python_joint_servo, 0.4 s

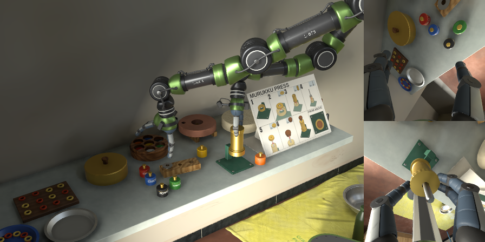R joints -36 31 58 30 -78 107, 530 155 187, 3 -14 -99, 26 -95 14, 49, tips 0 -33 145, 12 33 146, -12 33 146. L joints 23 56 21 -5 -87 -23, 732 484 240, 48 0 -88, -88 0 -48, 126, tips 0 75 145, 12 -74 147, -12 -74 147. Torso joints 826. Base. Camera -74 1693 1061, 44 -78 -45, -88 -48 -4
right.servo_j([-0.634, 0.538, 1.010, 0.530, -1.361, 1.873])
right.gripper.move(0.049)
right.move_thumb(0.000, -0.033, 0.145)
right.move_index(0.012, 0.033, 0.146)
right.move_middle(-0.012, 0.033, 0.146)
left.servo_j([0.407, 0.973, 0.366, -0.079, -1.521, -0.396])
left.gripper.move(0.126)
left.move_thumb(0.000, 0.075, 0.145)
left.move_index(0.012, -0.074, 0.147)
left.move_middle(-0.012, -0.074, 0.147)
torso.move(0.826)
base.move(0.000, 0.000, 0.000)

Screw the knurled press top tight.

right.servo_j([-0.660, 0.472, 1.121, 0.315, -1.117, 2.530])
right.gripper.move(0.034)
right.move_thumb(0.000, -0.011, 0.139)
right.move_index(0.012, 0.014, 0.143)
right.move_middle(-0.012, 0.015, 0.142)
left.servo_j([0.407, 0.970, 0.374, -0.079, -1.524, -0.396])
base.move(0.000, 0.000, -0.001)
